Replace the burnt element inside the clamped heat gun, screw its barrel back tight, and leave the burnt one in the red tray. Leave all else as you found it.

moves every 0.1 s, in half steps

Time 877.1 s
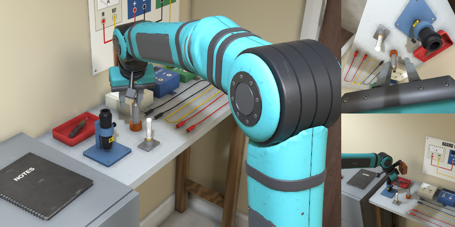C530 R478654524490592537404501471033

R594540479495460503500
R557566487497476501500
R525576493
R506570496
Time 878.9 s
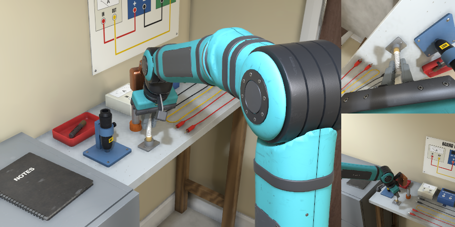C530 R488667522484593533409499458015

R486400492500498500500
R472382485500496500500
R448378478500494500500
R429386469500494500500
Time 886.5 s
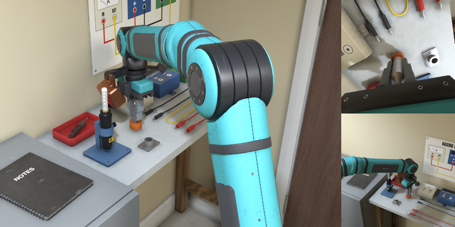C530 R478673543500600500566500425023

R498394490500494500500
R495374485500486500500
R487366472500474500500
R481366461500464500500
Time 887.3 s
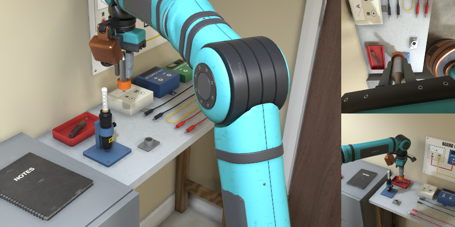C530 R470633529500600500593500464023

R452408401500406500500
R451418402500406500500
R458456416500418500500
R467496435500436500500
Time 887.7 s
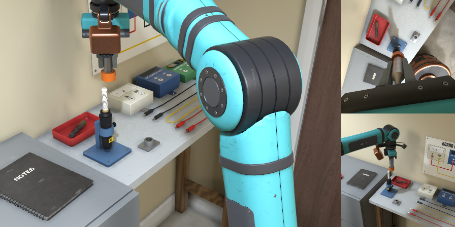C530 R462622514500600501599500515023

R482514460500462500500
R492512480
hold
hold
hold
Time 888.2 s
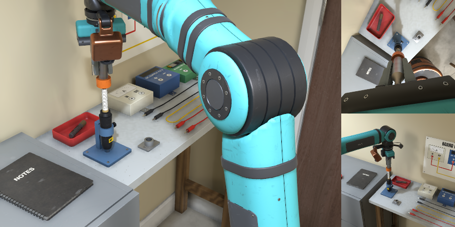C530 R461624510500600500596500527023

R501508496
R501522496
R501540496
R501554498
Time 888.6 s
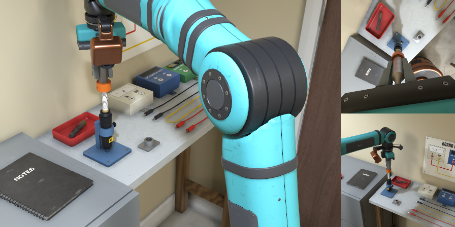C530 R461628510500600500596500527023

R501562496
R501564498
R501552496
R501538498
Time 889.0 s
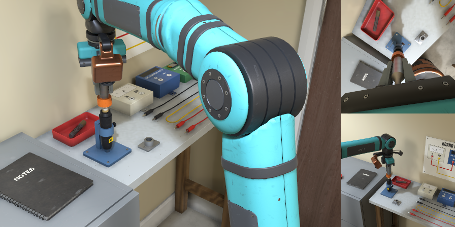C530 R461639510500600500596500527023

R502524499
R502516499
hold
R501502496
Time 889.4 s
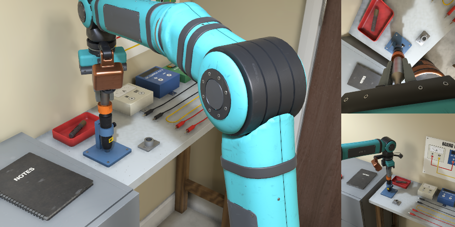C530 R461643510500600500596500527023

hold
hold
hold
R501504498
R501510498499508502500
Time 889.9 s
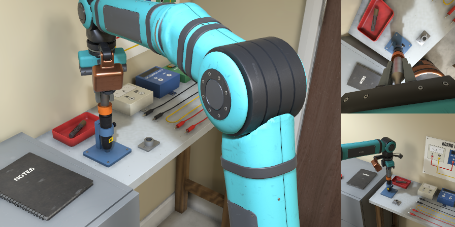C530 R461643510500600500596500527023

R501510498499546502500
R501504498500590500500
R500502498500622500500
R500502498500636500500
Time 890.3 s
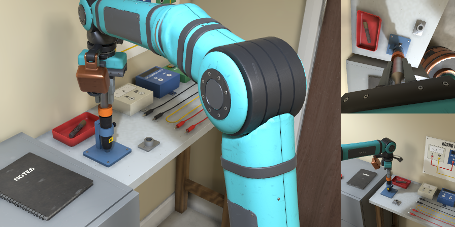C530 R461644510500600500597500476023

R500502498500640500500
R499502498500640500500
R501502497500640500500
R500502497500642500500
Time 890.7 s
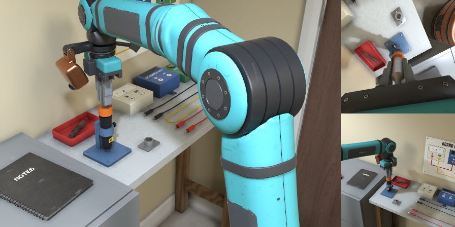C530 R461644510500600500549500413023

R501502498500642500500
R501502498500642500500
R500502498500642500500
R500502498500642500500
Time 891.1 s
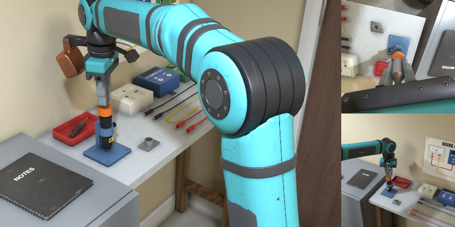C530 R461644510500600500468500405023

R502502498500642500500
R501502497500640500500
R500502497500640500500
R501502499500640500500
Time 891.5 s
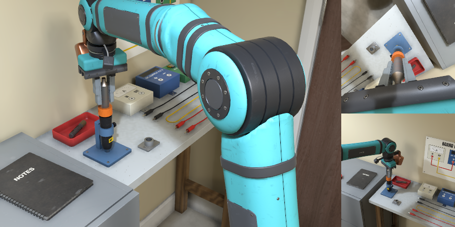C530 R461644510500600500409500459023

R501500498500642500500
R501500498500642500500
R500500498500642500500
R502500498500642500500
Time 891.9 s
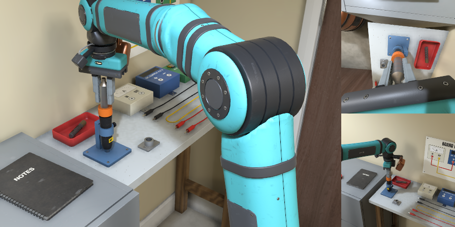C530 R461645510500600500408500539023

R501500497500642500500
R501500497500642500500
R500498497500642500500
R500498497500640500500
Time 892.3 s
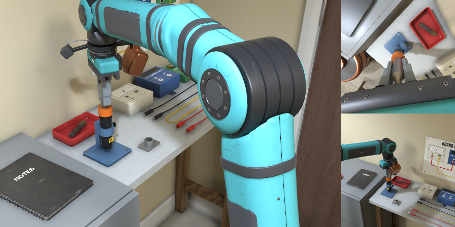C530 R461645510500600500467500594023

R499498497500640500500
R500498498500640500500
R500498498500642500500
R500498498500634500500
